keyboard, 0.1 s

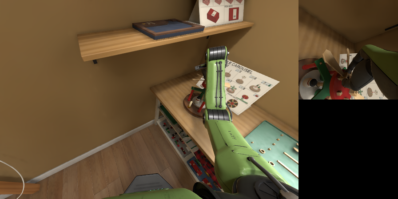R 368 382 535, 41 91 -9, 6 7 100, 6, tips 15 31 124, 16 60 125, 6 44 69, -10 41 61. Base. Camera 642, 0 73 68, 100 0 0

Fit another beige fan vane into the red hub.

> f2 x6
